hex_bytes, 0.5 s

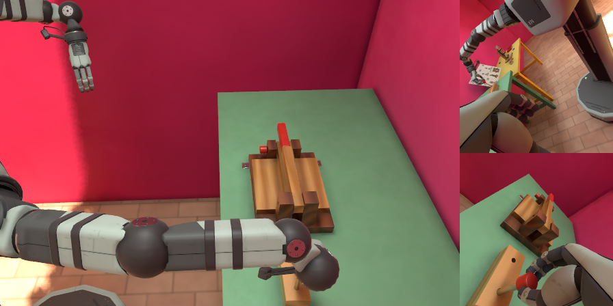R 148 750 420, 0 100 1, 23 0 97, 16, tips 13 24 104, 20 53 105, 6 53 105, -8 34 50. L -465 675 1021, -6 100 -2, -39 0 92, 73, tips 12 4 105, 18 -82 106, 3 -82 106, -11 -83 102. Base. Camera 892, 0 70 72, 100 1 0

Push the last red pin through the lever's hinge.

8057FF588800800800FA780080080080080080080080080080080D7EC801800800800800800178800800800800800800800800800800800800800800800
